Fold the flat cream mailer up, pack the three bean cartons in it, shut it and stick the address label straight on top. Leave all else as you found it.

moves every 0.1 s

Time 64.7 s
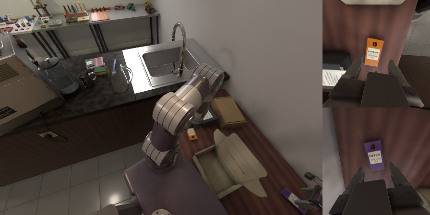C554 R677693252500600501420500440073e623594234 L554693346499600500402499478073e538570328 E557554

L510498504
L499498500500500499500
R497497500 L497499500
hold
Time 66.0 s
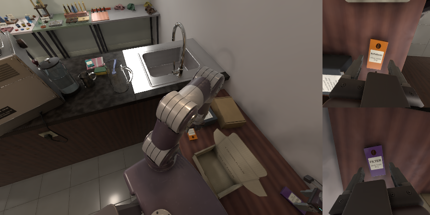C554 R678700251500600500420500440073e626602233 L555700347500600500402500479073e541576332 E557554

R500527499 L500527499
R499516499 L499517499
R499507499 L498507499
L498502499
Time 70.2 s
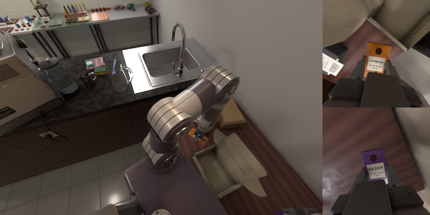C554 R644688231501600501499501400055e610571223 L560684326500600500439500421055e541561314 E557554

R455487475499469501500 L519500459499471499500
R456487475499470501500 L520500460499471500500e512501473
R456487475499470501500 L520500461499471500500e510502473
R458488477499471501500 L520500460499471499500e509503474
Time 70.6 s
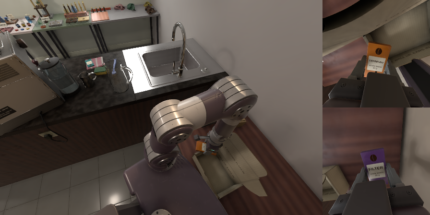C554 R625683221501600501544500410055e599561216 L569684309499600501480501402055e547561302 E557554

R473492486499482501500 L520500460499470499500
R489497495 L520500460499470499500
L521500461498471499500
L519500463498473499500
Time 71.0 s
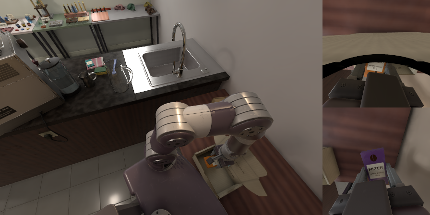C554 R619681217500600500558500418055e596558214 L578684292500600501525501403055e551563291 E557554

R499499500500500500500 L511499476499483499500
hold
hold
hold
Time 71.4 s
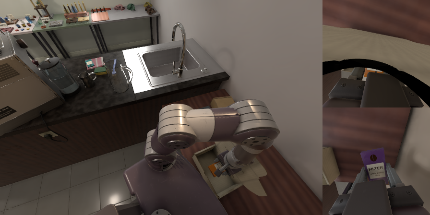C554 R619681217500600500558500419055e596558214 L581684286500600500539500408055e552564287 E557554

L499500500
hold
hold
L499500501
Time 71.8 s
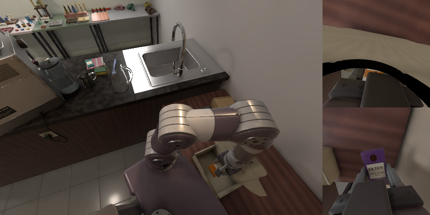C554 R619681217500600500558500418055e596558214 L581684286501600500539500408055e552564287 E557554

L499500501
hold
hold
L499520500
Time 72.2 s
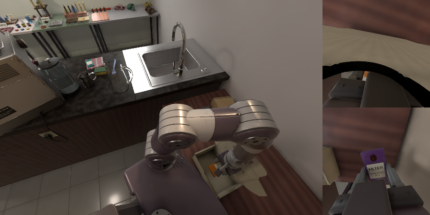C554 R619681217500600500558500418055e596558214 L582685286501600500539500408055e553564287 E557554

L498540500500499500500
L499545501
L499543501
L498533500
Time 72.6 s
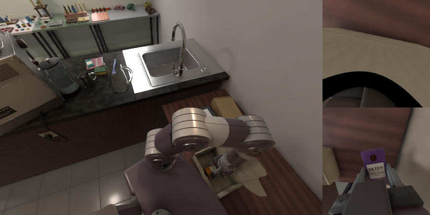C554 R618681217500600500558500418055e595558214 L581705287500600500540500408055e561579287 E557554

L498519500
L499508500
L499502500500500499516
hold
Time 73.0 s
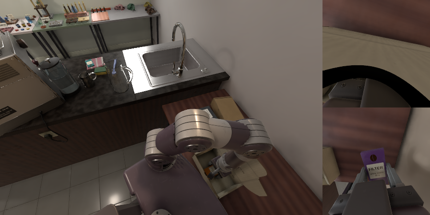C554 R619681217500600500558500418055e596558214 L581708287500600500539500408071e563584287 E557554

hold
hold
hold
hold
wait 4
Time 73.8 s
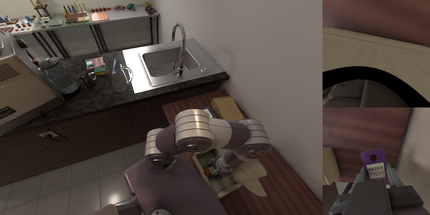C554 R619681217500600500558500418055e596558214 L581709286501600500539500408071e563584287 E557554

L499470501
L499444501
L496441504500496501500
L493451510501491501500
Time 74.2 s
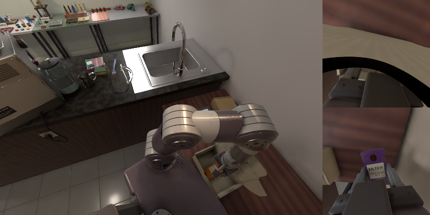C554 R619681217500600500558500418055e596558214 L581687288501600500544500410071e555568288 E557554

L490467519503482500500
L487481527504474500500
L485488531505470500500
L483490531505469500500
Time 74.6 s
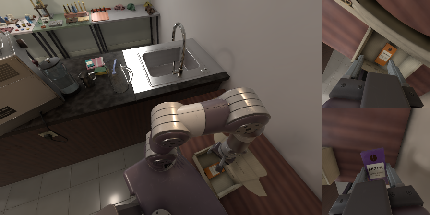C554 R619681217500600500558500418055e596558214 L575679299500600507575504434071e547559292 E557554

L483490531505469499500
L483489532506469499500
L482489532507469500500
L482489531507469500500
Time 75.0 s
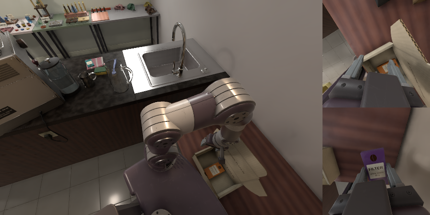C554 R619681217500600500558500418055e596558214 L568675313497599514597507475071e540557297 E557554

L483489531507469500500
L483489531507469500500
L483489531507469500500e492497510
L482489530507469500500e494497511
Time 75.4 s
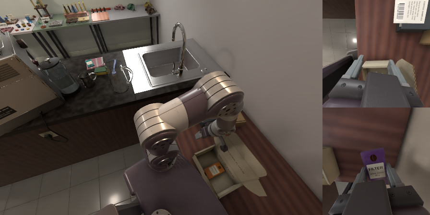C554 R619681217500600500558500418055e596558214 L561671326489597520597506523071e535556301 E557554

L482489530507470500500e493498511
L482489531506469500503e493499511
L482489531506469499500e494499511
L483490528506472499500
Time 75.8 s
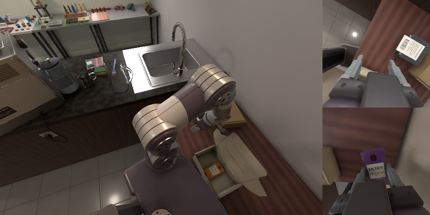C554 R619681217500600500558500418055e596558214 L554666339480596521577502564074e532555306 E557554

L489493517505482500500
hold
hold
L499499500
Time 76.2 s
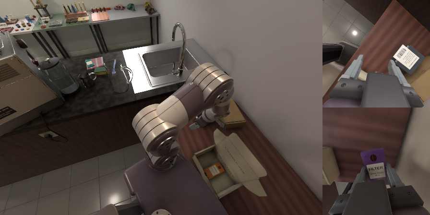C554 R619681217500600500558500418055e596558214 L552665342478595522570500572074e531555307 E557554

hold
B498504499
B494511496
B490520494
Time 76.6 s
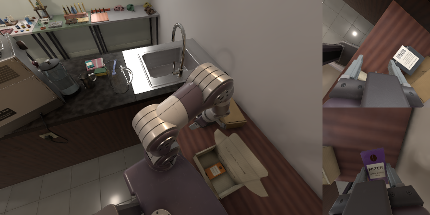C554 R618682217499600500558501418055e594558215 L551665342477595522570500572074e529555308 E557554

B487527492
B484534489
B480541487
B478546485
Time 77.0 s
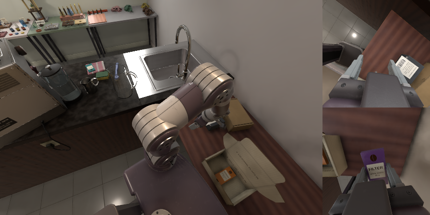C554 R618681217500600500558500419055e598558214 L551665342478595522570500572074e532555306 E557554

B476551484
B474555483
B472558481
B471560480
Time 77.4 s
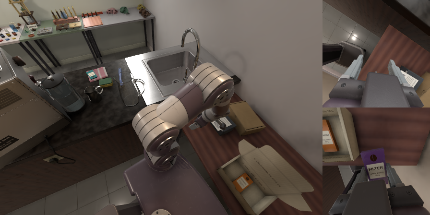C554 R619681217500600500558500418055e599558213 L552665342478595522570500572074e533555306 E557554

B471561481
B470561481
B472559481
B473558481
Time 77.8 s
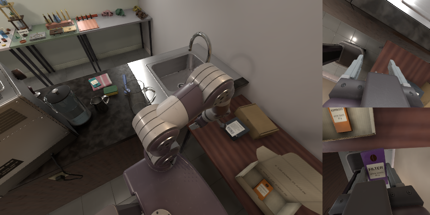C554 R619681217500600500558500418055e600558213 L552665342478595522570500572074e534555306 E557554

B474555482
B475550484
B478545486
B481540488
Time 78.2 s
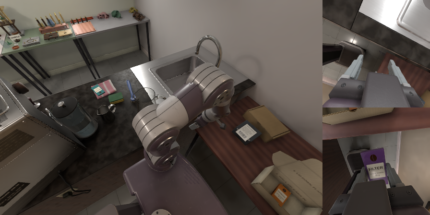C554 R619681217500600500558500418055e599558213 L552665342478595522570500572074e534555306 E557554

B484532490
B487526491
B491518494
B495510497
